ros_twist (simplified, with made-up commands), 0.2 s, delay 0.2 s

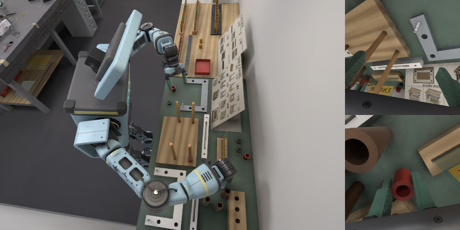R 541 -408 89, 1 0 -100, 52 86 1, 30. L 381 147 215, 11 -49 -87, 78 58 -23, 110. Base. Camera 374 -602 1084, -4 52 -85, 99 -7 -9

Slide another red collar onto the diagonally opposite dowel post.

right_twist: {linear: {x: -0.045, y: 0.197, z: 0.163}, angular: {x: 0.00, y: 0.00, z: 0.00}}
right_gripper: {position: 0.000}
left_twist: {linear: {x: 0.000, y: 0.000, z: 0.000}, angular: {x: 0.00, y: 0.00, z: 0.00}}
left_gripper: {position: 0.110}
cmd_vel: {linear: {x: 0.000, y: 0.000}, angular: {z: 0.00}}
